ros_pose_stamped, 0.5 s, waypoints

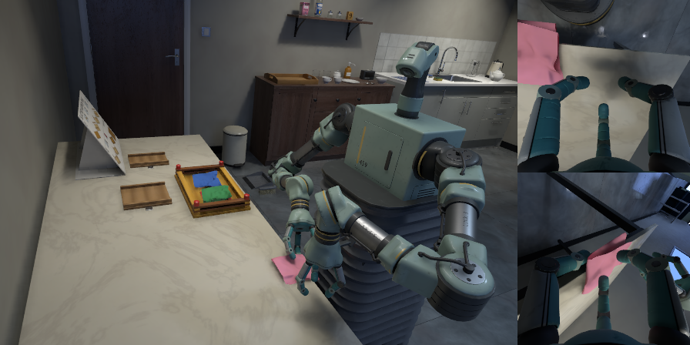R 330 19 13, 32 73 -60, 24 55 80, 45, tips 0 -31 146, 26 15 146, -27 15 146. L 398 191 70, 0 0 -100, -56 83 0, 49, tips 0 33 147, 28 -16 147, -28 -17 147. Base. Camera 867 716 693, -42 -80 -43, -90 42 9
right_pose: {position: {x: 0.3302, y: 0.0190, z: 0.0130}, orientation: {x: 0.181, y: 0.877, z: 0.436, w: 0.091}}
right_gripper: {position: 0.0454}
right_thumb: {thumb_x: 0.0000, thumb_y: -0.0307, thumb_z: 0.1463}
right_index: {index_x: 0.0262, index_y: 0.0150, index_z: 0.1462}
right_middle: {middle_x: -0.0270, middle_y: 0.0155, middle_z: 0.1463}
left_pose: {position: {x: 0.3983, y: 0.1909, z: 0.0702}, orientation: {x: 0.290, y: -0.957, z: -0.002, w: 0.002}}
left_gripper: {position: 0.0494}
left_thumb: {thumb_x: 0.0000, thumb_y: 0.0327, thumb_z: 0.1470}
left_index: {index_x: 0.0283, index_y: -0.0162, index_z: 0.1471}
left_middle: {middle_x: -0.0283, middle_y: -0.0166, middle_z: 0.1467}
base: {forward: 0.0000, left: 0.0000, turn_left: 0.000}

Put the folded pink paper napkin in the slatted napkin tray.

right_pose: {position: {x: 0.3280, y: 0.0240, z: 0.0142}, orientation: {x: 0.181, y: 0.876, z: 0.437, w: 0.091}}
right_gripper: {position: 0.0308}
right_thumb: {thumb_x: 0.0000, thumb_y: -0.0231, thumb_z: 0.1463}
right_index: {index_x: 0.0191, index_y: 0.0115, index_z: 0.1462}
right_middle: {middle_x: -0.0199, middle_y: 0.0119, middle_z: 0.1463}
left_pose: {position: {x: 0.3982, y: 0.1908, z: 0.0700}, orientation: {x: 0.290, y: -0.957, z: -0.002, w: 0.002}}
left_gripper: {position: 0.0501}
left_thumb: {thumb_x: 0.0000, thumb_y: 0.0327, thumb_z: 0.1471}
left_index: {index_x: 0.0281, index_y: -0.0162, index_z: 0.1472}
left_middle: {middle_x: -0.0286, middle_y: -0.0169, middle_z: 0.1468}
base: {forward: 0.0000, left: 0.0001, turn_left: 0.000}
